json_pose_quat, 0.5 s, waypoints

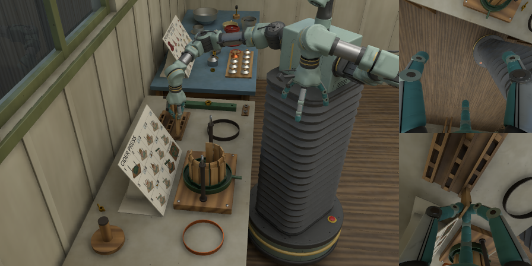R 473 -435 852, 0 -1 -100, -67 74 0, 2, tips 0 -12 146, 6 5 144, -5 5 145. L 399 230 1211, 0 0 -100, 0 -100 0, 142, tips 0 82 147, 71 -41 147, -71 -41 147. Base. Camera 1344 901 1926, -48 -64 -60, -79 62 -2
{"right": {"position": [0.473, -0.435, 0.852], "rotation": [0.002, 0.360, -0.933, 0.003], "gripper": 0.002, "thumb": [0.000, -0.012, 0.146], "index": [0.006, 0.005, 0.144], "middle": [-0.005, 0.005, 0.145]}, "left": {"position": [0.399, 0.230, 1.211], "rotation": [0.000, -1.000, 0.000, 0.001], "gripper": 0.142, "thumb": [0.000, 0.082, 0.147], "index": [0.071, -0.041, 0.147], "middle": [-0.071, -0.041, 0.147]}, "base": [0.000, 0.000, 0.000]}

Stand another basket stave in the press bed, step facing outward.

{"right": {"position": [0.473, -0.434, 0.889], "gripper": 0.021, "thumb": [0.000, 0.012, 0.130], "index": [-0.018, -0.010, 0.124], "middle": [0.020, -0.012, 0.122]}, "left": {"position": [0.398, 0.230, 1.211], "rotation": [0.000, -1.000, 0.000, 0.000]}}
